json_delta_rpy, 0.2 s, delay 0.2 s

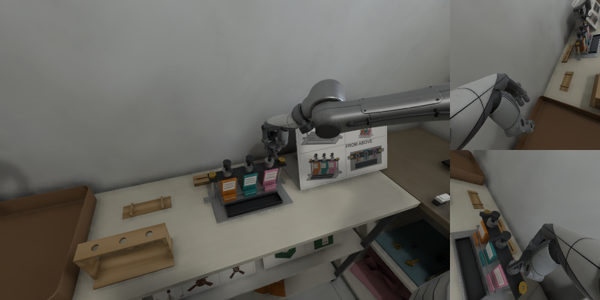R 582 -311 171, 0 1 -100, 82 57 0, 0, tips 17 41 132, 19 52 132, 7 50 66, -11 47 60. L 546 414 328, 0 0 -100, -83 56 0, 40, tips 14 -23 134, 26 -79 135, 7 -79 135, -11 -43 71. Base. Head -16 39. Camera 137 -24 579, 75 -22 -63, -28 -96 0

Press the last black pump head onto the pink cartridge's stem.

{"right": {"position": {"x": -0.1, "y": 0.4, "z": 0.2}}}
